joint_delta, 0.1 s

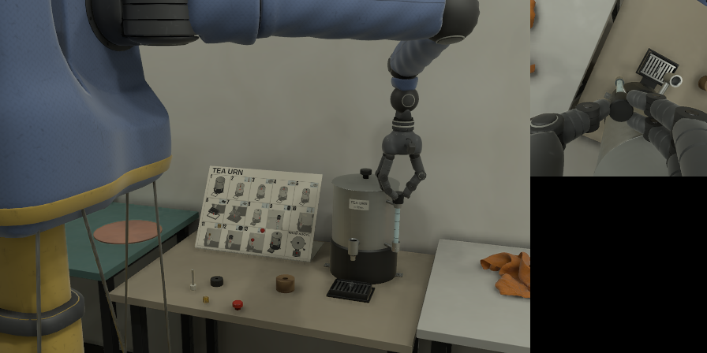R joints 90 48 -108 81 -72 2 1, 840 -459 301, 0 0 -100, -52 85 0, 19, tips 0 -21 176, 15 19 178, -15 21 178. Torso joints 921. Base. Camera -774 -907 779, 85 47 -26, 48 -88 -1

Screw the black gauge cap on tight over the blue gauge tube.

R488502522497489492628485t500522491i500483493m500484494 B500500500
